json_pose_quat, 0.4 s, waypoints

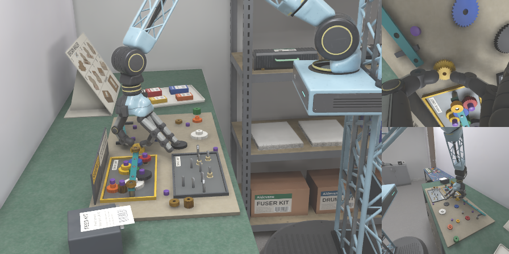R 697 161 33, -2 1 -100, -96 26 2, 19, tips 0 -24 159, 30 122 160, 0 19 161, -30 124 157. Base. Camera 407 1512 639, 8 -92 -37, -100 -7 -3
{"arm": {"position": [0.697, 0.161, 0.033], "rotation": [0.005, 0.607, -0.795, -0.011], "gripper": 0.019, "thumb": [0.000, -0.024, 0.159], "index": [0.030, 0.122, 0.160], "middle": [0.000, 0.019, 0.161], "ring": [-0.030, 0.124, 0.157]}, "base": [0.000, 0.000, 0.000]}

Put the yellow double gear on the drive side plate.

{"arm": {"position": [0.697, 0.161, 0.036], "gripper": 0.004, "thumb": [0.000, -0.023, 0.157], "index": [0.030, 0.119, 0.162], "middle": [0.000, 0.015, 0.159], "ring": [-0.030, 0.117, 0.163]}}
